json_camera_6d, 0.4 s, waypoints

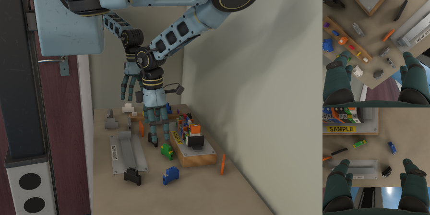R -15 61 859, 6 91 40, 22 38 -90, 112, tips 19 -66 131, 19 66 131, -19 66 131, -19 -66 131. L -101 -60 1146, 5 94 34, -54 31 -78, 112, tips 19 66 131, 19 -66 131, -19 -66 131, -19 66 131. Base. Camera 542, 3 -92 -39
{"right": {"position": [-0.015, 0.061, 0.859], "rotation": [0.974, -0.140, 0.176, 0.218, 0.381, -0.899], "gripper": 0.112, "thumb": [0.019, -0.066, 0.131], "index": [0.019, 0.066, 0.131], "middle": [-0.019, 0.066, 0.131], "ring": [-0.019, -0.066, 0.131]}, "left": {"position": [-0.101, -0.060, 1.146], "rotation": [0.842, 0.148, -0.518, -0.537, 0.312, -0.784], "gripper": 0.112, "thumb": [0.019, 0.066, 0.131], "index": [0.019, -0.066, 0.131], "middle": [-0.019, -0.066, 0.131], "ring": [-0.019, 0.066, 0.131]}, "base": [0.000, 0.000, 0.000]}

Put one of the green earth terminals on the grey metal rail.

{"right": {"position": [-0.015, 0.061, 0.859], "rotation": [0.974, -0.140, 0.176, 0.218, 0.381, -0.898], "gripper": 0.112, "thumb": [0.019, -0.066, 0.131], "index": [0.019, 0.066, 0.131], "middle": [-0.019, 0.066, 0.131], "ring": [-0.019, -0.066, 0.131]}, "left": {"position": [-0.061, -0.091, 1.247], "rotation": [0.636, 0.106, -0.764, -0.764, 0.226, -0.605], "gripper": 0.098, "thumb": [0.019, 0.056, 0.131], "index": [0.019, -0.056, 0.131], "middle": [-0.019, -0.056, 0.131], "ring": [-0.019, 0.056, 0.131]}, "base": [0.000, 0.000, 0.000]}
